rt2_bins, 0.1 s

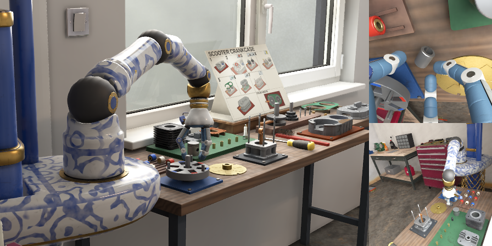R 516 347 37, -9 -24 -97, 94 -35 -1, 32, tips 0 -45 147, 12 6 147, -12 7 147. Base. Camera -354 -1316 567, 43 88 -22, 90 -44 1

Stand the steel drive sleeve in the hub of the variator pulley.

0 129 129 123 128 128 131 197 128 128 128 128 128 128 128 128 128 128 128 128
